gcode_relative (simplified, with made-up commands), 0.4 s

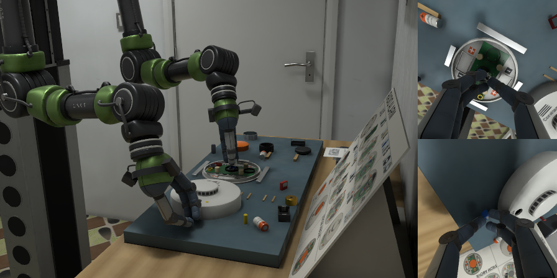R 492 -304 49, 39 33 -86, -1 94 35, 1, tips 0 -11 145, 12 11 147, -12 4 145. L 489 -18 73, 5 13 -99, 38 -92 -10, 0, tips 0 8 145, 12 -9 147, -12 -4 145. Base. Camera 798 -1022 431, -33 90 -28, 94 33 -3

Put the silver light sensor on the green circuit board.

T1 G91 G1 X0.0 Y0.0 Z0.0 A0.0 B0.0 C0.0 S0.0
T2 G91 G1 X-3.4 Y1.7 Z-6.9 A-0.1 B-0.2 C7.7 S0.0
